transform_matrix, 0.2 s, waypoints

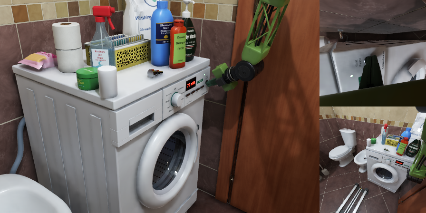R 1126 -79 735, 81 24 -53, -39 -47 -80, 0. Camera 105 640 1188, 82 -39 -42, -42 -91 1
matrix: 0.438 -0.386 0.812 1.126 -0.852 -0.467 0.238 -0.079 0.287 -0.796 -0.533 0.735; gripper: 0.000

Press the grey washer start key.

matrix: 0.438 -0.385 0.813 1.120 -0.852 -0.467 0.238 -0.081 0.288 -0.796 -0.532 0.736
